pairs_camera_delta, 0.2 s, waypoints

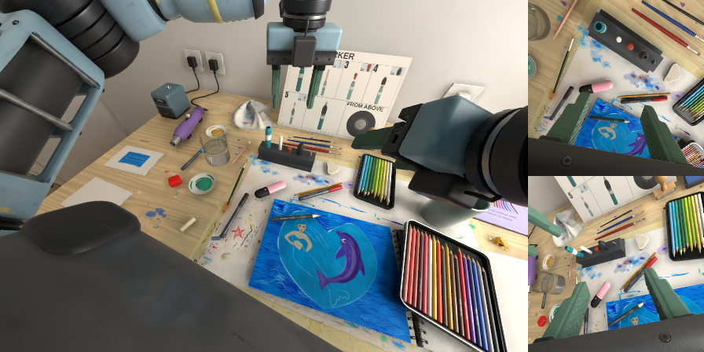R 170 -34 252, -7 -15 99, 92 38 12, 64. L 60 -154 363, 0 64 77, 100 1 -1, 60. Base. Head 26 51. Camera 409, 0 -63 -77

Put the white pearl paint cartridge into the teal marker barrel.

R: position x=-2 y=-1 z=+1 rotation rx=+0.9 ry=+0.2 rz=+0.0 | L: position x=-7 y=-6 z=+38 rotation rx=+0.5 ry=-8.7 rz=-10.6 | base forward=+0 left=+0 turn_left=+0.0 | head pan=-0.1 tilt=+0.0
